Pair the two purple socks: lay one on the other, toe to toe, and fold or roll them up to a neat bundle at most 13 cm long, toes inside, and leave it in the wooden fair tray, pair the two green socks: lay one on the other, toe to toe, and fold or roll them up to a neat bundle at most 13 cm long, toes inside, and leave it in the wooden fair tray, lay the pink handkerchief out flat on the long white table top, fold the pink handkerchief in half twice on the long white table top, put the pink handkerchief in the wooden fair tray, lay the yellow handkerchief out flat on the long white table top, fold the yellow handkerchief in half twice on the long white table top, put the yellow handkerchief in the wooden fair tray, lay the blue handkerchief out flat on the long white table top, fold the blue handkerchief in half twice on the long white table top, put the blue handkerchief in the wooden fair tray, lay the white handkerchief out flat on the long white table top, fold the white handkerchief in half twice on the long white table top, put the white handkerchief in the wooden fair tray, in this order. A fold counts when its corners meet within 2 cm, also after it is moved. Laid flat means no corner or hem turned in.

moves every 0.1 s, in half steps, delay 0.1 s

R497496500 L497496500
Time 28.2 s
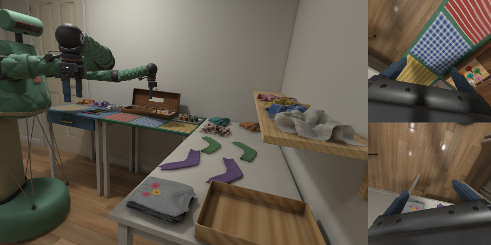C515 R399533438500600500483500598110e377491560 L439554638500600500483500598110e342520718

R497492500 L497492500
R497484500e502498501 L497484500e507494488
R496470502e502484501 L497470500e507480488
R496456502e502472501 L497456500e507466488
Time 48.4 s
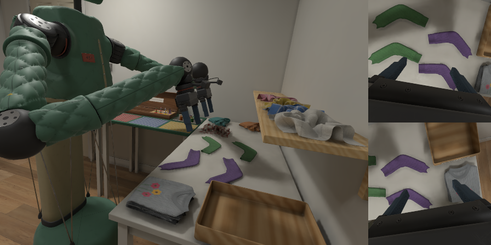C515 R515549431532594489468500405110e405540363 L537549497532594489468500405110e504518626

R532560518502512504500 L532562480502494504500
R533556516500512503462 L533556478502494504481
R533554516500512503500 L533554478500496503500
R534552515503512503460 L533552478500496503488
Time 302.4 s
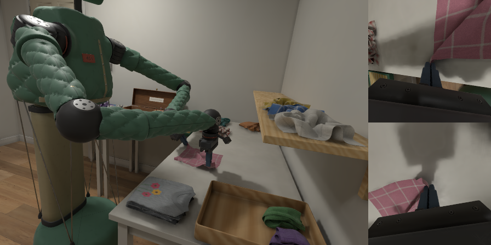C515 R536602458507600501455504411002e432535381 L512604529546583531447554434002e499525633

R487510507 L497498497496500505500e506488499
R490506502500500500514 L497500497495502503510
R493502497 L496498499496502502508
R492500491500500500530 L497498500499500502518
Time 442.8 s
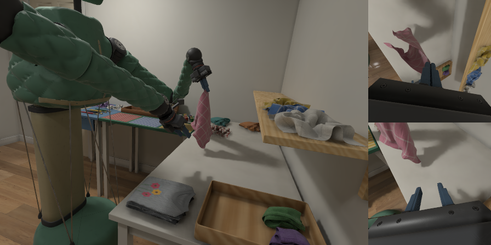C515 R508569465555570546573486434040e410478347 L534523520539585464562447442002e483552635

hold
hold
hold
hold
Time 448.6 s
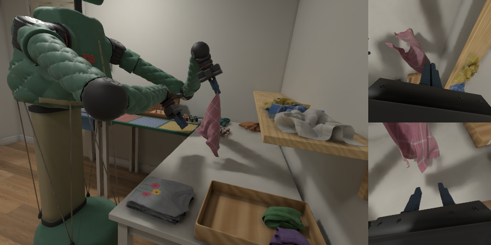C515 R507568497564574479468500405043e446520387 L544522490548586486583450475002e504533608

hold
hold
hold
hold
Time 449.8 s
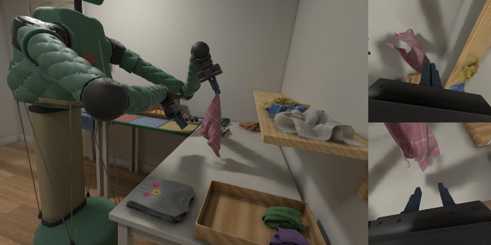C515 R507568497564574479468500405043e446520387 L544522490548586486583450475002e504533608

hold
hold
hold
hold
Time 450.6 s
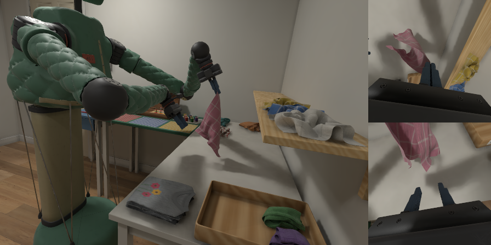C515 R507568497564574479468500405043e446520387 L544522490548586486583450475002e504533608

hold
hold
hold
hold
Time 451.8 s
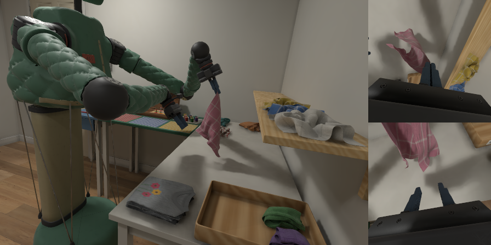C515 R509568497562574474466496406043e451514391 L544521490548586486583450475002e504532608

R524498499476518511500e558438559
R522496495476518511500e553436558
R519496492477518512500e549434560
R517496488478518511500e542438557
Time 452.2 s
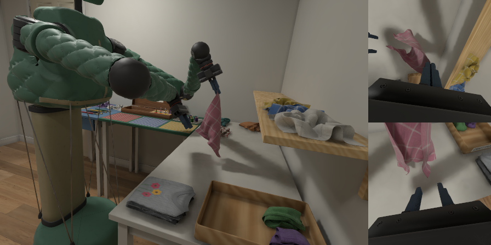C515 R514569496551572454455477414040e463500403 L544522490548586486583450475002e504533608

R518496487478516511497e538442559
R523498485484512507500e529444547
R524500483491506505500e520442532
R524500480495504503500e516444525
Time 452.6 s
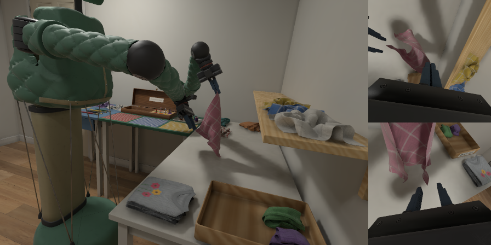C515 R519569494542568440449463422037e468490411 L544522490548586486583450475002e504532608

R522500479495504503497e512452523
R516498480495504503500e507476516
R508498486496502502500e504498511
Re502506504
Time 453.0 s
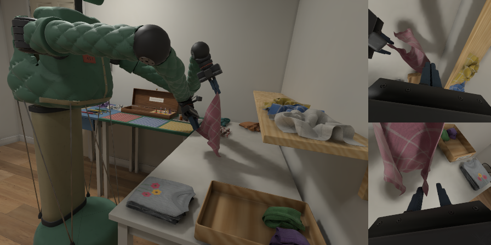C515 R524570490538567436448458426034e471479416 L544521490548586486583450475002e504532608

R500498497499500502500
R498498499
R498494499500500500492
hold
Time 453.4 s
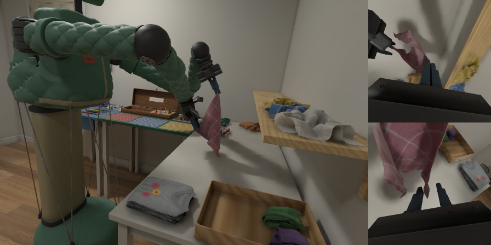C515 R524570489537566435448457426034e471479416 L544521490548586486583450475002e505533608

hold
hold
R497498500500500500491
hold
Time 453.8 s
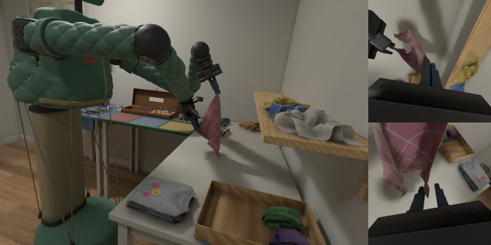C515 R524570489537566435448457426017e471479416 L544522490548586486583450475002e504533608

R498498499500500500492
hold
R497496497501500498492
hold
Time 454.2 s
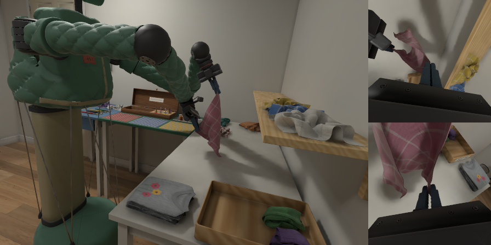C515 R524570489537566435448457426002e471479416 L544522490548586486583450475002e505533608

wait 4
R497496500
hold
hold
hold
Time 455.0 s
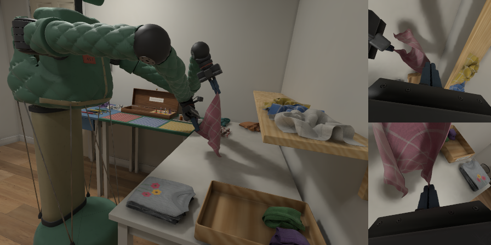C515 R524570489538566435448458426002e471479416 L544522490548586486583450475002e504533608

hold
R493488492501488506500 L494498511497502503500
R491478485502476510500 L493500525497504507500
R487472482503472513500 L489500532495506509500
R484474482503472513500 L486500533497506507500
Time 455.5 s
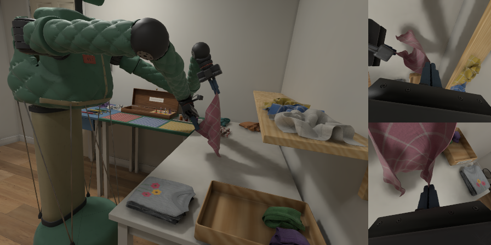C515 R523567487542569441461456419002e468474410 L543522495544588482584453474002e503534612

R484474485504470514500 L485504531497506507500
R483476486504470514500 L484506533495506509500
R482476488504470514500e477470461 L481506531495504509500
R480476489504470514500 L482506532497504507500
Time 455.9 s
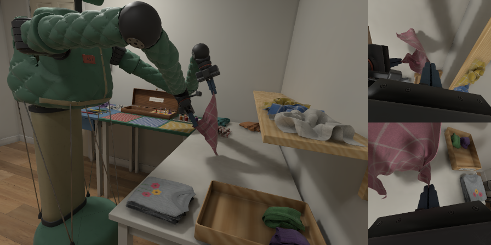C515 R520562485546574451480455413002e464469403 L541523501539589478585456472002e500536618

R479476491503470513500 L479506529495506506500
R478480492503470513500 L478508531497506507500
R478478492504470514500 L476508532497506507500
R478478492504470514500 L476508530495506509500
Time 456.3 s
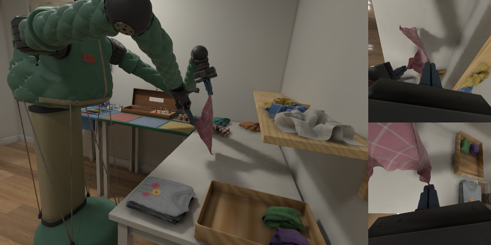C515 R516558483548580463504456410002e459462395 L537525508533591474586460470002e496537627

R477478497504472514500 L473510530495506509500
R476480498503472513500e477482471 L473508530497506507500
R476478498502470514500e478478477 L471510530497506507500
R476478498499472514500e481478479 L469510529495504509500
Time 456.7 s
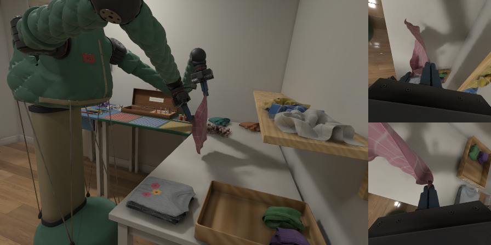C515 R512553482546586476530460413002e452455386 L531528515526592469587464467002e490540637

R472478500496472515500e484480485 L465514531495504509500
R469476500497474513500e484478487 L462512531495504509500
R466478501499474514500 L461514533497504510500
R463476501496472515500 L459516531497506510500
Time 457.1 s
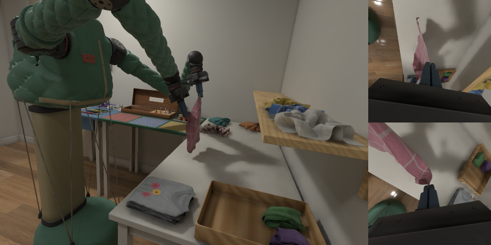C515 R506549483541590483550462422002e448449382 L524532522519592466589469465002e483542646

R463478501496472515500 L456518532495506509500
R463480504496472515500 L455520530495504509500
R461482507496472515500 L454522532497504510500
R458484507496472515500 L452524531497506510500
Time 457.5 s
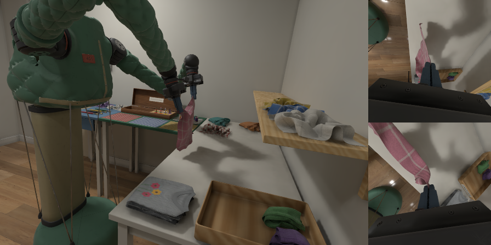C515 R499546484535593488567466434002e445446380 L516536528513592462589473464002e477542654

R457490509497472516500e494490498 L452526531495506509500
R456494510497474516500e497492500 L453528529495506509500e458498546
R450508514499478517500e505504504 L448536530497506513500e456496544
R443524516499482520500e512518507 L445544530497508516500
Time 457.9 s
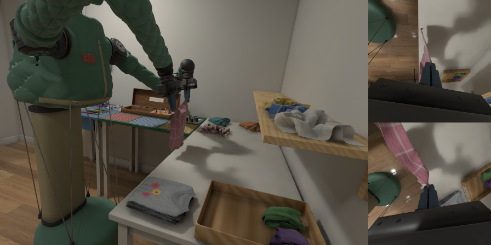C515 R489545486526596492583474450002e443442379 L505543535503591459589479460002e466542667

R446538516501486521500e517530508 L450550524499510517500
R459544513501486521500 L462552518500510516500
R492544501504490521500 L493546502503510515500
R526540487508496519500 L526540490507510516500
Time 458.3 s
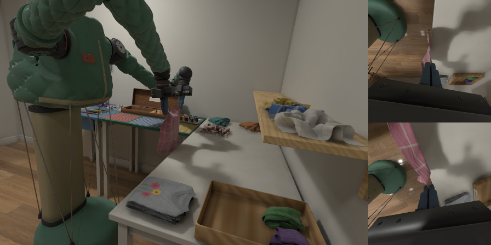C515 R482554489511599494590487459002e446448380 L498554539490591459588489454002e459543672

R554534477509500518500 L556534478510508516500
R568532473507500516500 L568532473510506513500
R566532476506500512500e512536504 L566530476507504508500
R559532481503500505500 L559530481503504505500
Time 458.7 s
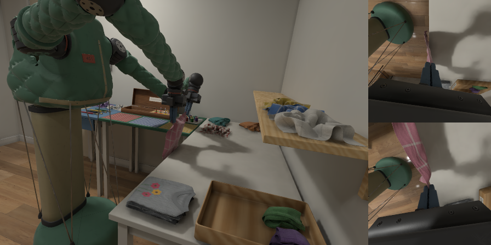C515 R495562484499600500591501458002e447457379 L512562534478591465586501449002e467548660

R552530483503500503500 L552528483502502504500
R551530482503500503500 L551530482503502503500
R550530479502500504500 L551530482
R552534480 L553532479503502503500
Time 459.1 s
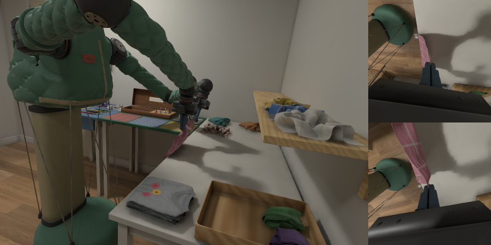C515 R507569480496600502591504458002e449463380 L523569531475591467585504448002e472551652

R555534480502500504500 L555532480
R555536480e521538522 L556534478502502504500
R556536478503500503500e523534526 L558536480
R558534480502500501500e521538525 L558536480502500501500
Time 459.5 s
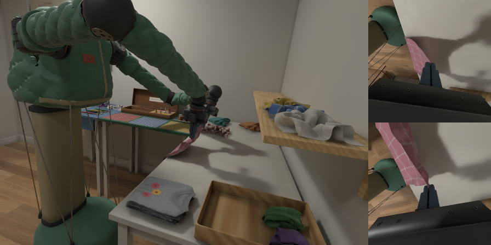C515 R519577476493600503591507458002e452469383 L536577526472591469584508447002e477553643

R560536477502500501500 L559538478502500501500
R563540476502500501500 L562540478502502501500
R564542477500500503500 L566538476502502501500
R560538479500500503500 L559538478
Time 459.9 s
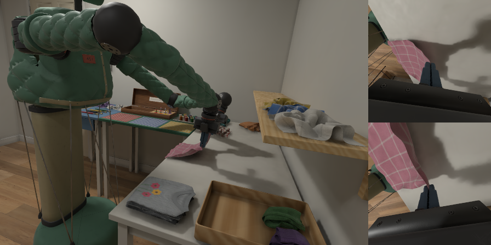C515 R531585472491600504590509458002e454475386 L548585523470590470583509446002e481554635

R537524486 L538524485503500500500
R512506494
hold
hold
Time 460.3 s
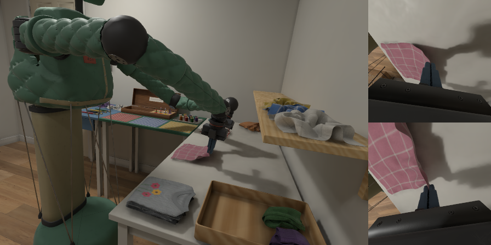C515 R538589470490599504590510458002e457480390 L555589520470591471583510446002e485554629

R496496499
hold
L500500497
R498500499
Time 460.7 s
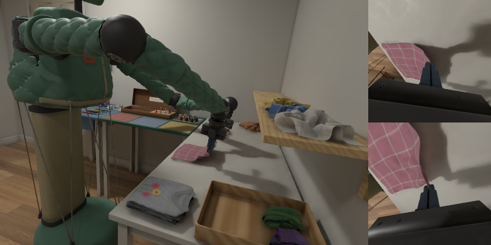C515 R538589470490599504590510458002e457480390 L555589520470591471583510446002e485554628

hold
R497496497
hold
hold
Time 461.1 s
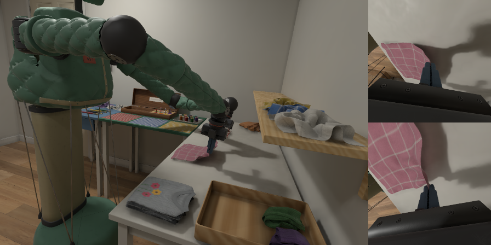C515 R538589470491599504590510458002e457480390 L554589520470591471583510446002e485554628

hold
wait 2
Le507494488
Le517472501
Le527452511
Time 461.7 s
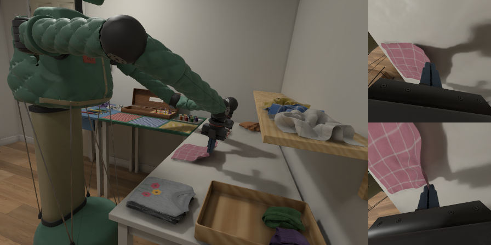C515 R538589470491599504590510458002e457480390 L554589520470591471583510446002e486551630

L498496499e530446514
Le531442512
Le531442509
Le529446505
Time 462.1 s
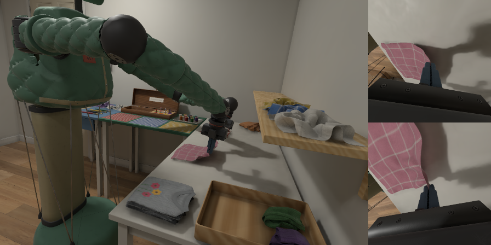C515 R538589470490599504590510458002e457480390 L555590520470591471583510446002e491539635

Le527448501
Le527448499
Le527448496
Le525450494
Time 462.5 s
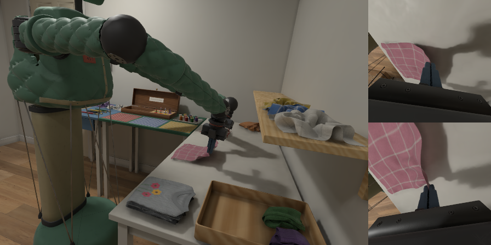C515 R538589470490599504590510458002e457480390 L555590520470591471583510446002e496527638

Le519466489
L497496500
hold
hold
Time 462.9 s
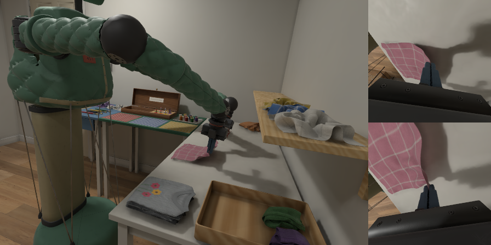C515 R538589470491599504590510458002e457480390 L555589520470591471583510446002e498522639

hold
R487486503498500490500 L489486501495498493500
R481476505494498482500 L478474505491494485500
R472470506491498480500 L471470510489492481500
R470474509491498480500 L468474508489492481500
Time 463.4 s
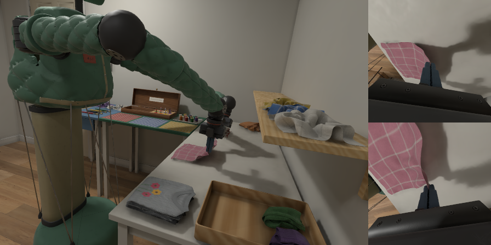C515 R536588470497600502591504459002e456477388 L553587521475591468585504447002e496521644

R467482509492498481500 L468482508488492483500
R467490506492498481500 L468490508488494483500
R467496506489498478500e502480504 L464496510488494480500
R462498508489498476500 L460496511488492480500
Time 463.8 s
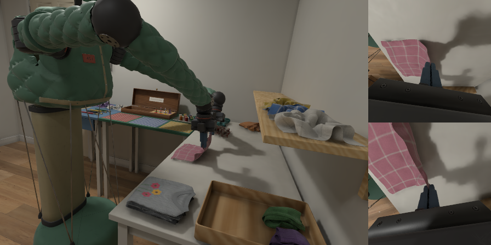C515 R529584472513599495591486460002e454469386 L546584523491590458587487453002e487519657

R456500513489498473500 L453498514488492480500
R452502512489498473500 L452500512487492482500
R452502512489498473500 L450504514487494482500
R449506513487498474500e510512513 L449508515488494480500e462500541
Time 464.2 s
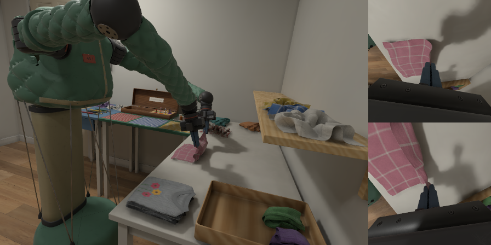C515 R520584475532594487586465464002e454467386 L536584526506586450587470460002e478519668

R446516516489498473500e515524517 L446516516486492479500e459502541
R443528516489498473500e516538521 L441526516485492477500e453508542
R442538515488498470500 L441534519485494477500
R446540516489498473500 L445536517485494480500
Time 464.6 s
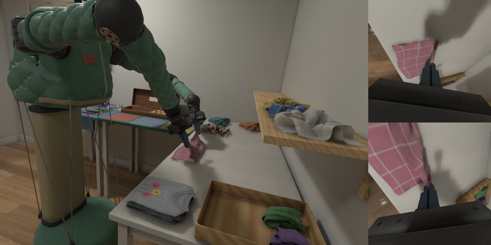C515 R509589478550584480578446469002e456473389 L525589530522579442582453468002e468520678

R452542515490498477500 L450540514487494484500
R458542510494498482500e514556524 L457538512490496487500
R467540506494498485500e514548524 L465534508492498488500e464534510
R472534506496498486500e511542522 L472532506493498489500e464542507
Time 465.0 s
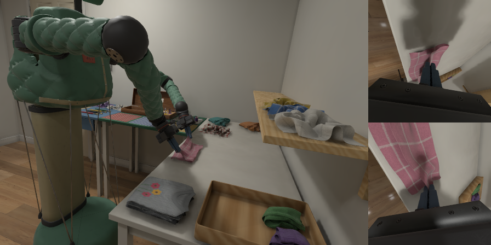C515 R501597481562575476570434473002e458482392 L517596533532571437578443475002e461523682

R483522505 L482522503e475536503
L493504502500498497500e493516497
hold
L497498497
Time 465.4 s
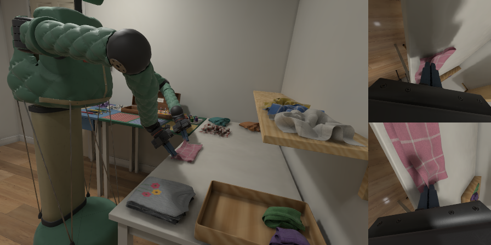C515 R498602482566571475566429475002e460488395 L513601534536568436576439477002e455529684

R497498497
R494500498498500499500 L497504500
R491502498498500499510 L499508502500500500510e497516495
R493502499500500500506 L499506502500500500506e494520495
